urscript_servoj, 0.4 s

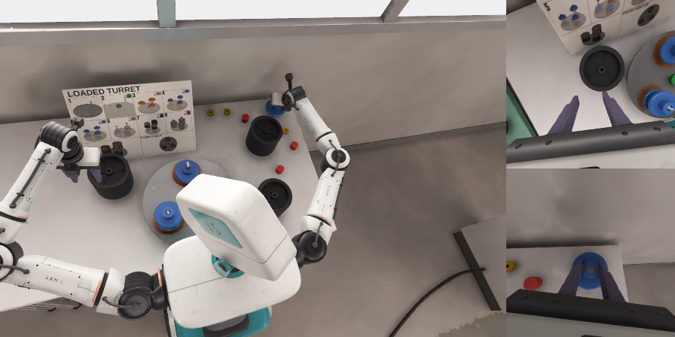R joints 93 42 -101 52 -94 58 -155, 713 -432 63, 47 -10 -88, -21 -98 0, 39. L joints 122 61 -103 98 107 -103 25, 438 346 203, 0 0 -100, -20 -98 -1, 57. Torso joints 329. Base. Camera -26 146 1196, 35 -30 -89, -28 -94 20
servoj([1.6314, 0.7321, -1.7609, 0.9000, -1.6443, 1.0197, -2.7071]) # right
rq_move(177) # right
servoj([2.1281, 1.0713, -1.7905, 1.7088, 1.8644, -1.8026, 0.4389]) # left
rq_move(141) # left
set_torso([0.329])
set_base([0.000, 0.000, 0.0000])

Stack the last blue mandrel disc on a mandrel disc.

servoj([1.7985, 0.7623, -1.7437, 1.0596, -1.6679, 1.2014, -2.6030]) # right
rq_move(197) # right
servoj([2.1283, 1.0722, -1.7905, 1.7096, 1.8642, -1.8024, 0.4388]) # left
